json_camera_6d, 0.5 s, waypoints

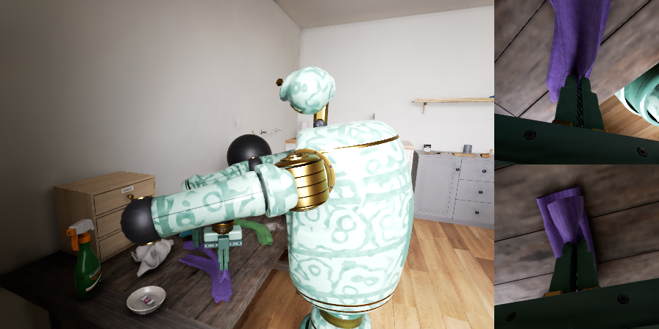R -178 283 978, 1 98 21, 44 -19 88, 4. L -72 310 835, 0 98 21, 99 -3 14, 3. Base. Camera 539, 0 -98 -19
{"right": {"position": [-0.178, 0.283, 0.978], "rotation": [-0.899, -0.082, 0.431, 0.438, -0.193, 0.878], "gripper": 0.004}, "left": {"position": [-0.072, 0.310, 0.835], "rotation": [-0.147, -0.205, 0.968, 0.989, -0.034, 0.143], "gripper": 0.003}, "base": [0.000, 0.000, 0.000]}

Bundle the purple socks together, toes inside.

{"right": {"position": [-0.184, 0.307, 0.972], "rotation": [-0.898, -0.083, 0.432, 0.440, -0.192, 0.877], "gripper": 0.004}, "left": {"position": [-0.079, 0.334, 0.829], "rotation": [-0.147, -0.203, 0.968, 0.989, -0.034, 0.143], "gripper": 0.004}, "base": [0.000, 0.000, 0.000]}
